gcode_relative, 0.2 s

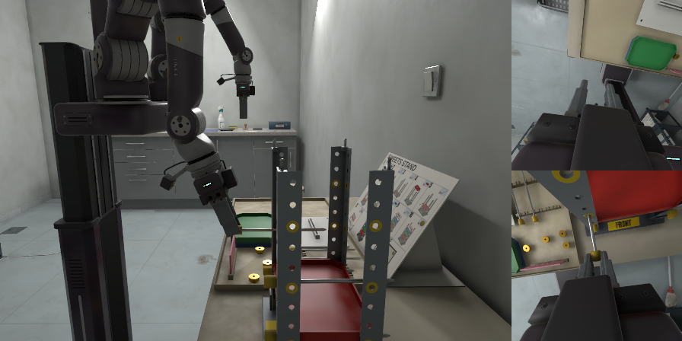R 333 -392 195, 37 0 -93, 0 -100 0, 16. L 331 330 387, 0 0 -100, 1 -100 0, 34. Base. Camera 386 -1042 444, -1 98 -20, 100 0 -1

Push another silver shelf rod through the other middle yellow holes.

T1 G91 G1 X21.6 Y-0.1 Z-0.3 A0.0 B0.0 C0.0 S0.4
